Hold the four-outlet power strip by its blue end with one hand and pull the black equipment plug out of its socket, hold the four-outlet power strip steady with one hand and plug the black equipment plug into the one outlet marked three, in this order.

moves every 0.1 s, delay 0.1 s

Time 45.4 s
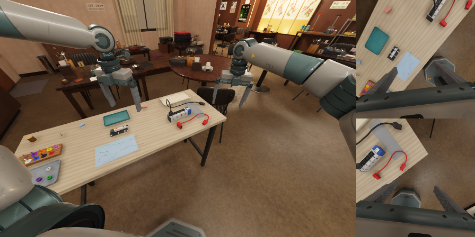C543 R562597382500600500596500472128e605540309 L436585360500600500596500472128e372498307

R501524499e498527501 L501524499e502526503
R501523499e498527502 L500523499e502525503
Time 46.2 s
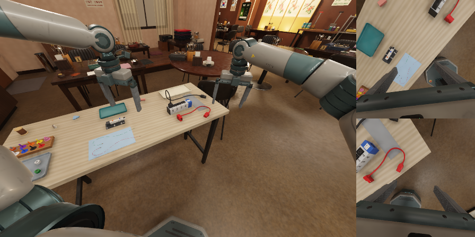C543 R562597382500600500596500472128e605539309 L436585360500600500596500472128e372497307

R501514499e497519501 L501513499e502519501
L500506499e502511501
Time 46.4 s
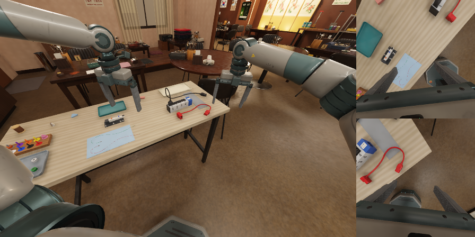C543 R562597382500600500596500472128e605539309 L436585360500600500596500472128e372497307

hold
hold
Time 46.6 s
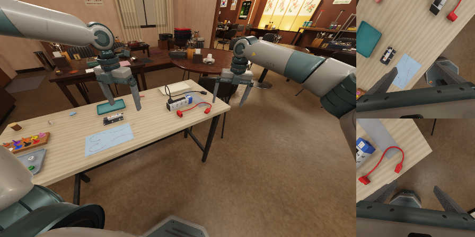C543 R562596382500600500596500472128e605539309 L436584360500600500596500472128e372497306

L501500498
hold
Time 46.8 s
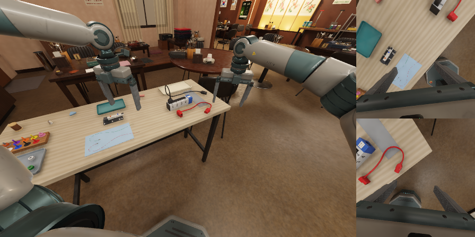C543 R562595382500600500596500472128e605538309 L436584360500600500596500472128e372496306

hold
R495499503501503502500 L505499505503503498494
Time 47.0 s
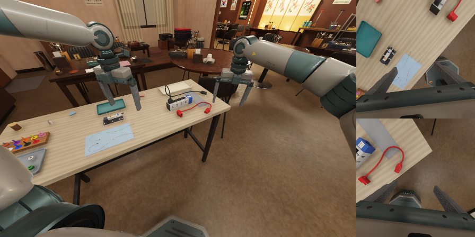C543 R562596382500600500596500472128e605539309 L436584360500600500596500472128e372496306

R489498508502506505493 L510499511506506496484
R481497514503510508500 L517499519509510494500
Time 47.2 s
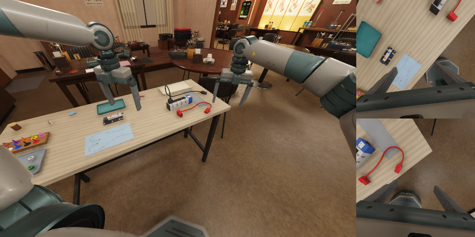C543 R562596383500600500596500471128e605539309 L436584360501600501596500472122e372496307

R476496519504513510493 L521499524511513492490
R473495522505515511500 L524498528512515491500
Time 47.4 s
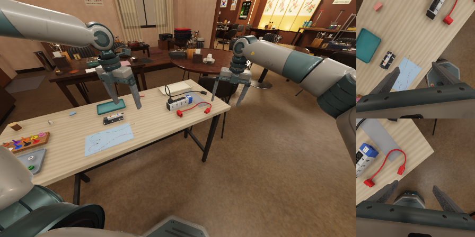C543 R560595384497600501595503468121e603539310 L438584362503600504595498468112e371497307

R472495523505515511495 L525498529513516490490
R472495523505515511500 L525498528513516490500
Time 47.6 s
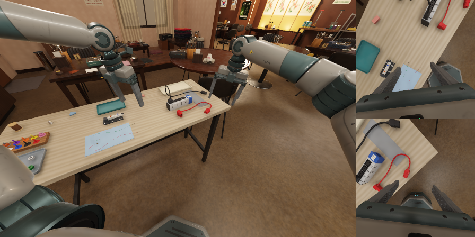C543 R554595389489599505590512458116e601540311 L443584368510599512591496458102e371499308

R473495523505515511495 L525498528514516490490
R472495523505515511500 L526498528514515490500
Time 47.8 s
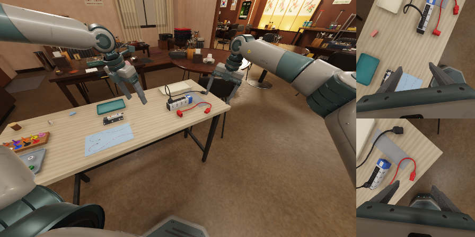C543 R549594393483598509585519450111e599541312 L447584374517597518585494448092e370502309

R473496524505515511495 L527498529514515490490
R472497525505515511500 L528500529513516490500
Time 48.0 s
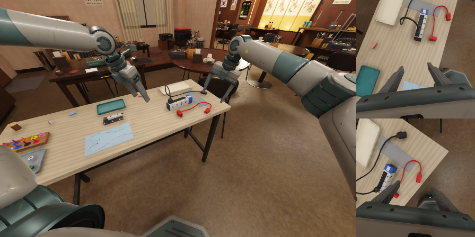C543 R545593397479597512580524445106e597542314 L450584378523595522581494442082e369505311

R471499526506515512494 L529503531513516490490
R468503528506515512500 L532509533513515490500
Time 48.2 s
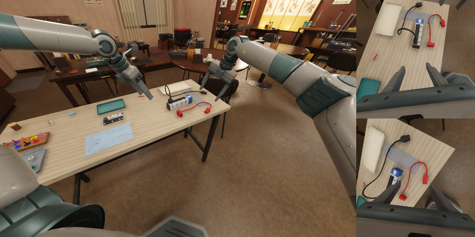C543 R539593402473595518571532437101e595543315 L457584384533590528573494432072e369507313

R467508529505514511496 L535515534513514490496
R468512529504512509500 L535521531511512492500
